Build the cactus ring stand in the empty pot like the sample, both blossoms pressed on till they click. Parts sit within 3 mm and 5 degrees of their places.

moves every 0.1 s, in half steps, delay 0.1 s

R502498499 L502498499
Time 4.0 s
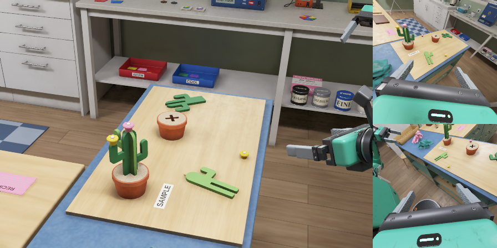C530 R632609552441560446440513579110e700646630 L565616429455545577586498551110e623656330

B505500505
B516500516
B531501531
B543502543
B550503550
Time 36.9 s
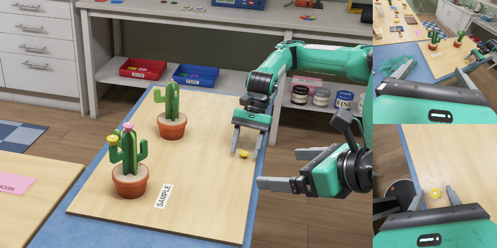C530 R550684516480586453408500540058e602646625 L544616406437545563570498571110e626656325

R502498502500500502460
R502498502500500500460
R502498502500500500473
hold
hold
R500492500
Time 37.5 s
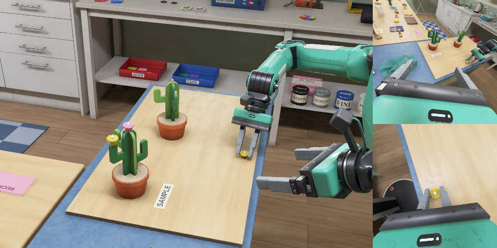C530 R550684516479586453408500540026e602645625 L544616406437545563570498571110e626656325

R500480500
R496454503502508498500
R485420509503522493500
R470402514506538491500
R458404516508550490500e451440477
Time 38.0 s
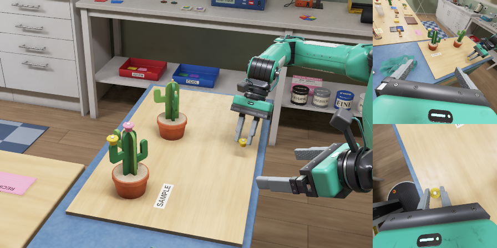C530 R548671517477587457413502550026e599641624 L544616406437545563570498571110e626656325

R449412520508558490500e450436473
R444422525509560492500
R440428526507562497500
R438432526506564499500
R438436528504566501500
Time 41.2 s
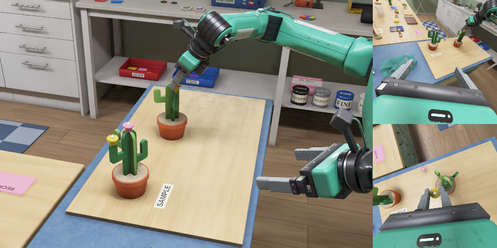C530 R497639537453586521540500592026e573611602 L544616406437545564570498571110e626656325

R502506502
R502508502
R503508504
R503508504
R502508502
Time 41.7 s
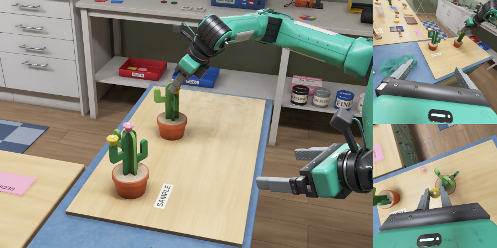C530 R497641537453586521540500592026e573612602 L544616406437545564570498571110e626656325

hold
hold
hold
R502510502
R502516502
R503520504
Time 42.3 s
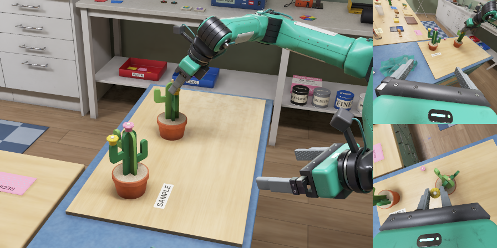C530 R497642537452585521540500592026e573612602 L544616406437545564570498571110e626656325

R501522504
R499522506
R500520508
R500508508
R500496508
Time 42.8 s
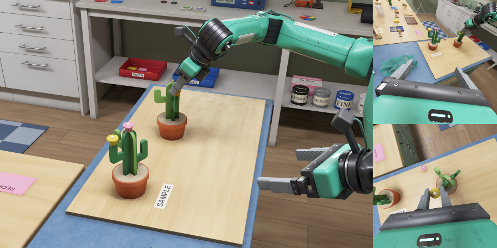C530 R497643536451585520540501592026e573613603 L545616406437545564570498571110e626656325

R501488508
R503482506
R504484501
hold
R504496501
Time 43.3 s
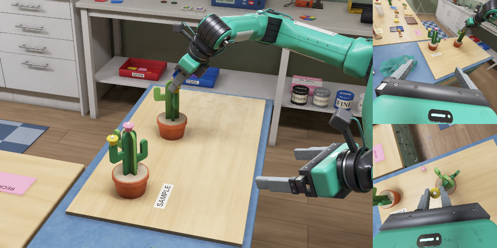C530 R497640537453586520540501592026e573612602 L544616406437545563570498571110e625656325

hold
R503498504
R503504504
R504510501
R502512502
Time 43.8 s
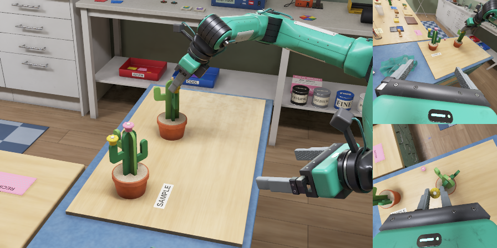C530 R497640537453586520540501592026e573612602 L544616406437545564570498571110e626656325

R503510504
hold
hold
hold
R502502502502500500514
hold
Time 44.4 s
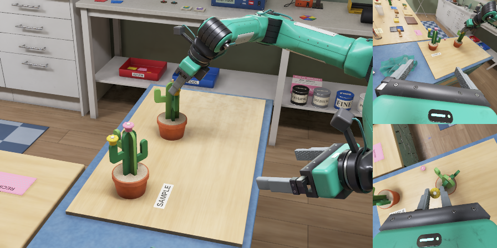C530 R497642537452586520540501592026e573613603 L544616406437545564570498571110e626656325

hold
hold
R502498502
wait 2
R506486501
R512472498
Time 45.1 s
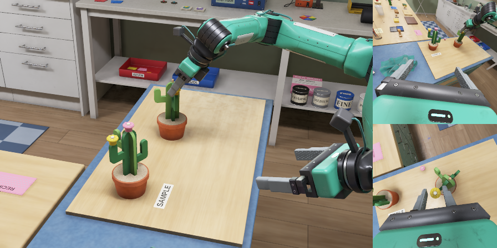C530 R497643537453585521540500592040e573613602 L544616406437545564570498571110e626656325

R519458494
R527450491
R543436482501494508500e509464504
R560432474503488516500
R568452471506484523500
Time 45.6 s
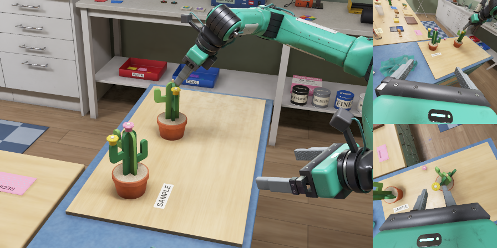C530 R503631534450584520538500593040e574606602 L544616406437545564570498571110e626656325

R564480472509482525500
R543506482508486519500
R519520492504492511500
R506516497
hold
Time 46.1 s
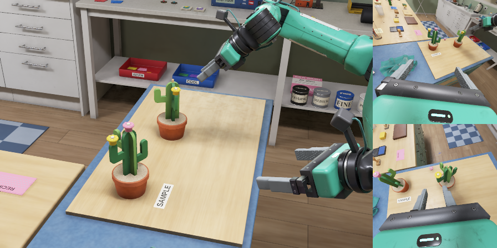C530 R516627528433572517525500597040e578605606 L544616406437545564570498571110e626656325

hold
hold
B500501500
B499508500
B497520500
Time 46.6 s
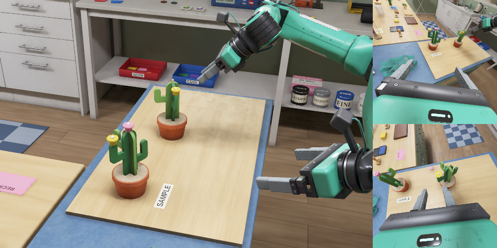C530 R516628528433572517525500597040e578605606 L544616406437545564570498571110e626656325

B495533500
B494545500
B493554500
B492558500
B491558500
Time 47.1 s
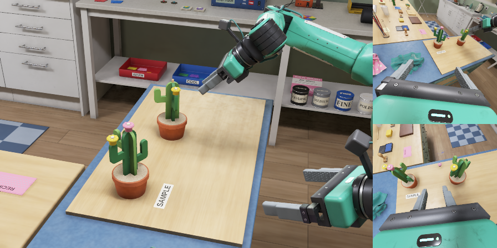C530 R516628512433572517525501597040e578605586 L544616390437545563570498571110e626656305

B492555500
B493548500
B494540500
B496528500
B498513500
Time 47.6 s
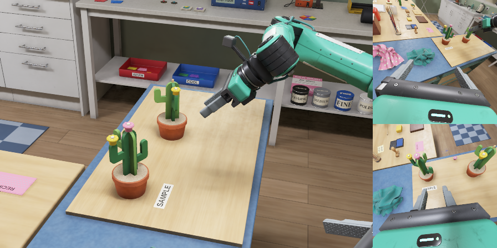C530 R516627481433572517525500597040e578605558 L544616359437545564570497571110e625656276

hold
hold
hold
hold
hold
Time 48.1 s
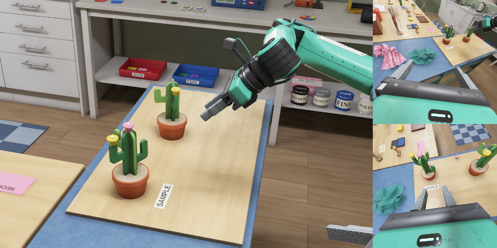C530 R516628477433572517525501597040e578605555 L544616355437545563570498571110e625656273

hold
hold
R486500523497510496516
R465502543495520493500
R445508565492530491500
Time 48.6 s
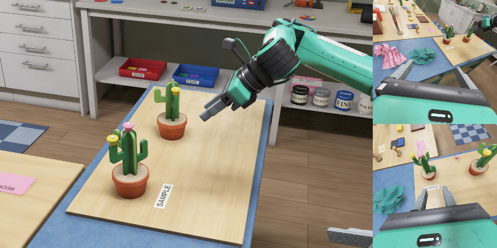C530 R515628478434573519528501596040e578605554 L544616354437545564570498571110e626656273

R428512585492538491500
R422516594492542491500 L502498502
R422520594493542493500
R424524592495540495500
R424528592497538494500
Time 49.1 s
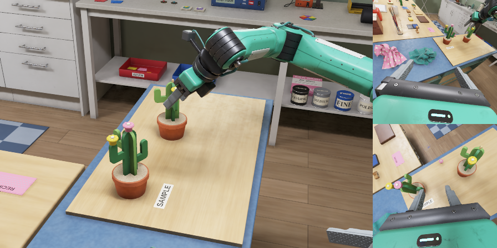C530 R495632499450580534560503580056e577608554 L544616354437545563570498571110e626656273

R423536590499536496500
R425546587500536498500
R428556583500536498500
R433566578502534498500
R442580568502530500500
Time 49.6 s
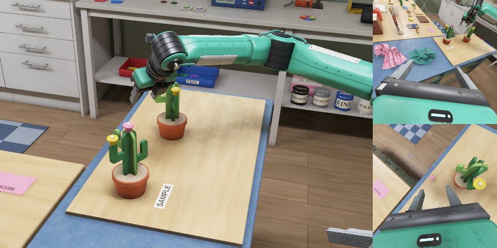C530 R473643524469583547584501554056e570613545 L544616354437545563570498571110e626656273

R450592558502526502500
R465594541502516502500
R480588524
R492566512502500502500
R499538504
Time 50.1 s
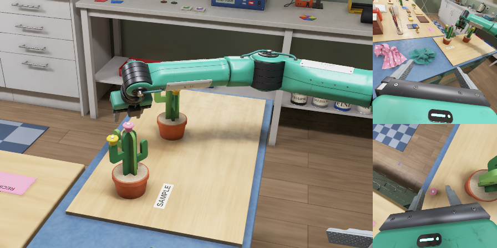C530 R461668537480582553593500536056e563623533 L544616354437545564570498571110e626656273

R500516500
hold
hold
hold
R496514503
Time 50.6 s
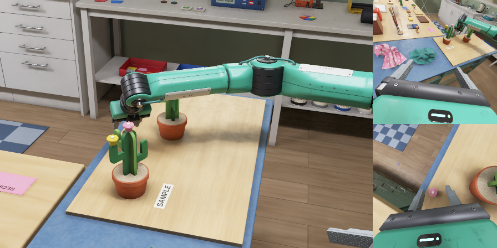C530 R460673538479582553593500537056e562626532 L544616354437545564570498571110e626657273

R488530502
R488542502
R493542503
R498534502
R502520502
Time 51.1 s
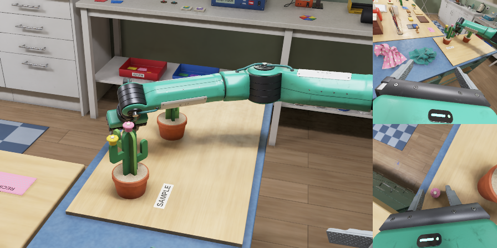C530 R458680538479582553593500537056e561630527 L544616354437545564570498571110e626656273

R504508501
hold
hold
hold
R502498502500500500460
R502498502500500500460
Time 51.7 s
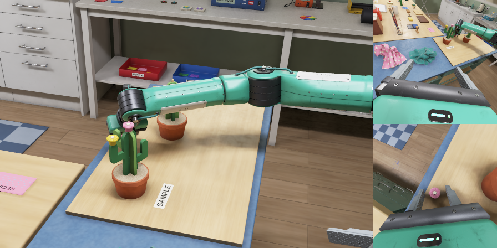C530 R458685538479582553593500537056e561631527 L544616354437545564570498571110e626656273

R502498500500500500460
R502498500498500500473
R504498501
hold
R502492502
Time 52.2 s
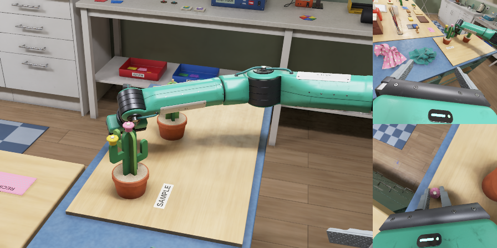C530 R457685538479582553593500537026e560631527 L544616354437545564570498571110e626656273

R502480502
R504450501
R507412503
R511388504500496500500
R517380505500490500500
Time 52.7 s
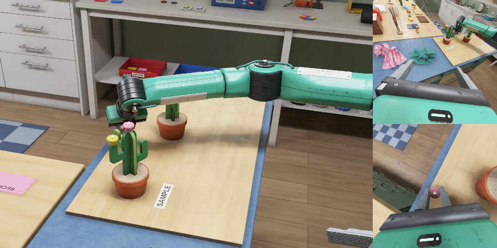C530 R458674538479582553593500537026e561626529 L544616354437545564570498571110e626656273

R525380505498486498500
R532384508496482499500
R543390512498476498500
R558398516498470498500
R570412517498464498500
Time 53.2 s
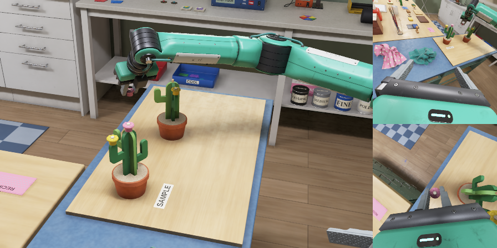C530 R464645539473583549587500549026e568611542 L544616354437545564570498571110e626657273

R583430521498460498500
R593452521498454500500
R598478522500452502500e606506596
R596502523500454502500e603516584
R585520519502458502500
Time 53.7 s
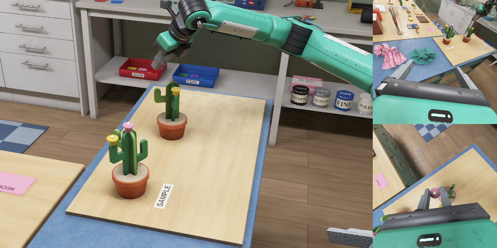C530 R488625544455583533559500581026e591608568 L544616354437545564570498571110e626657273

R561530513503470504500
R534532508500486502500
R513522504
R504510501
hold
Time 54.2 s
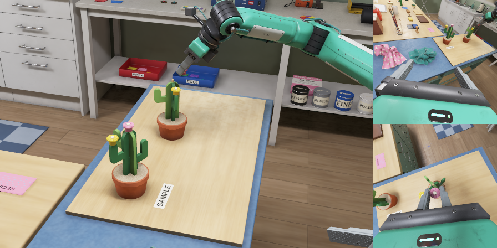C530 R502632548447582523540500592026e608613579 L544616354437545564570498571110e626656273

R504498499
hold
hold
hold
R502500500
hold
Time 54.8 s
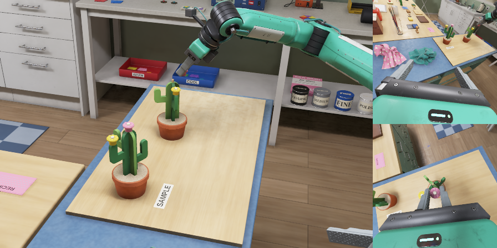C530 R502632548447582523540500592026e609613579 L544616354437545564570498571110e626656273

hold
R502498500
hold
R500498500
R492500501
R483502505
R475506507
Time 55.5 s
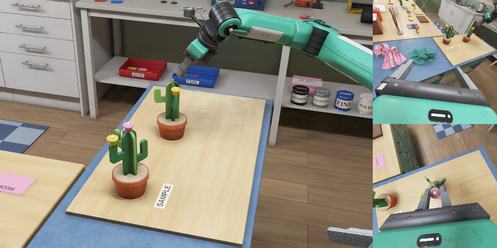C530 R500633548447582523540500592026e608613579 L544616354437545563570498571110e626656273

R471508509
R477510508
R488510502
hold
hold
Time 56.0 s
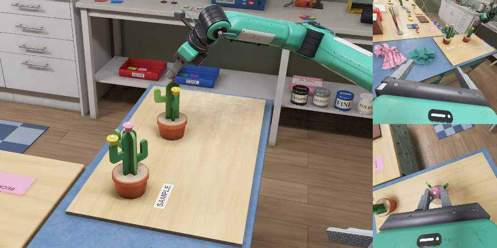C530 R494635549447582523540500592026e604614577 L544616354437545563570498571110e626656273

hold
R502498502
hold
R502500502
R502502502
R502504502
R502506500
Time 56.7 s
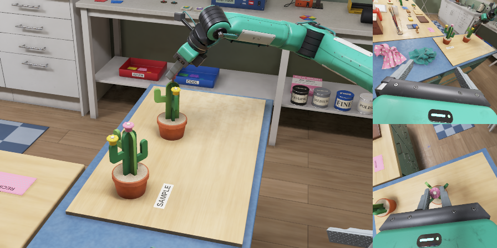C530 R494636549447582523540500592026e604615577 L544616354437545564570498571110e626656273

R504508499
R504508499
R502508502
R502508502
hold
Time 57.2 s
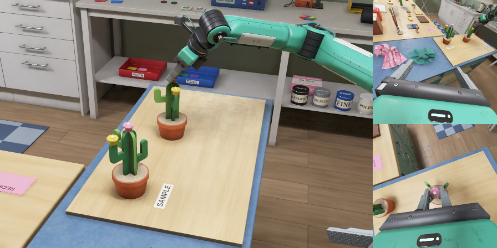C530 R494639549447582523540500592026e604616577 L544616354437545564570498571110e626656273

R502502500
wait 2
R502508500
R502516500
R502520502
R500524502
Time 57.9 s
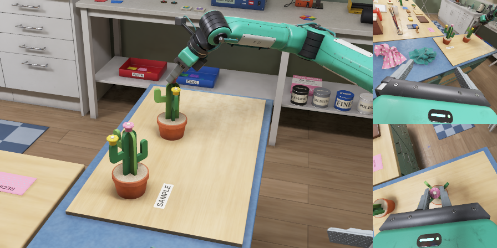C530 R495639549446581523540500592026e605616578 L545616354437545564570498571110e626656273

hold
hold
R501514504
R501502504
R501494504
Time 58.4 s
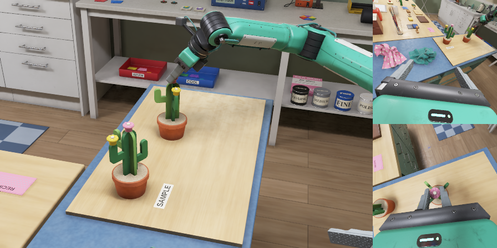C530 R495639549446581523540500592026e605616578 L545616354437545564570498571110e626656273

R502486502
hold
hold
R502496500
hold
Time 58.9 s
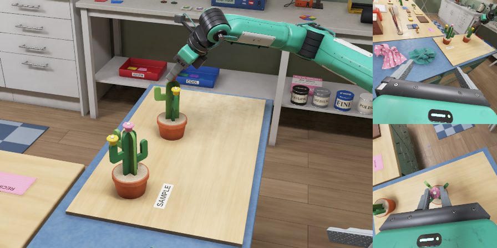C530 R494637549447582523540500592025e604616577 L544616354437545563570498571110e626656273

hold
R504502499
R504508501
R502510502
R502508500
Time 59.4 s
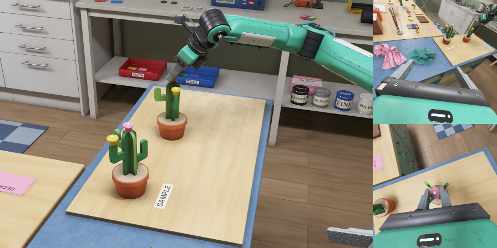C530 R494638549447582523540500592025e604616577 L544616354437545564570498571110e626656273

R502504500
hold
hold
R502504502500500498514
hold
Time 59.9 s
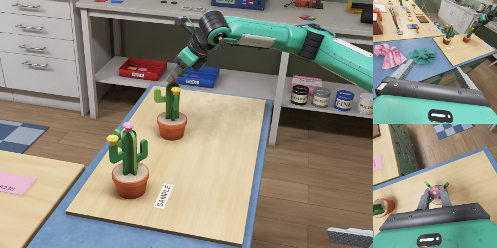C530 R494639549447582523540500592025e604616578 L544616354437545564570498571110e626656273

hold
hold
hold
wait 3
R511484496
R523468492
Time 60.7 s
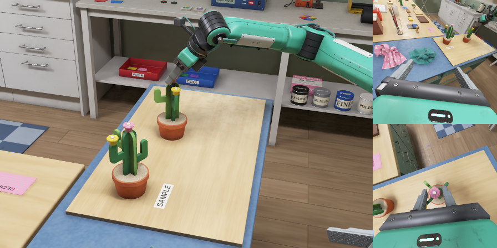C530 R494640549448582523540500592039e604616577 L544616354437545564570498571110e626656273

R540456484e516482507
R555450478e522478510
R562452474e525484512
R564460472e524484510
R564466474e524488510
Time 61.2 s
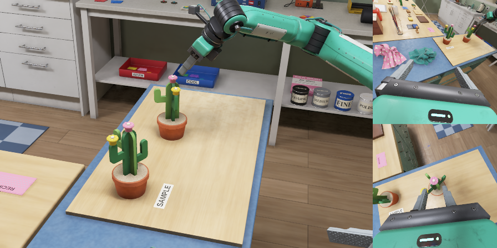C530 R506628544447582523540500592039e609612580 L544616354437545564570498571110e626656273

R562470474
R547480481
R528490489
R513496495
hold
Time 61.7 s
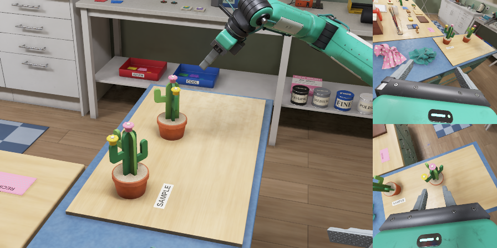C530 R519622539447582523540500592039e615610582 L545616354437545564570498571110e626656273

R502498500
hold
hold
hold
hold
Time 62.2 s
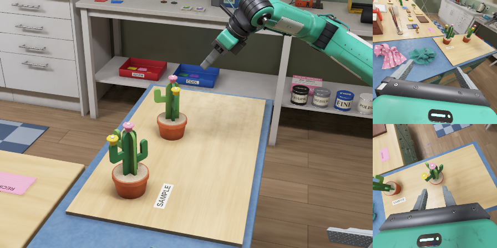C530 R520622538448582523540500592039e615610582 L544616354437545564570498571110e626656273

hold
hold
hold
hold
hold
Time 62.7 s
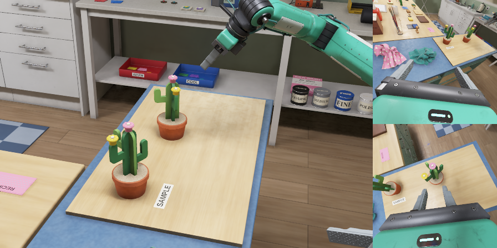C530 R520622538448582523540500592039e615610582 L544616354437545564570498571110e626656273

done
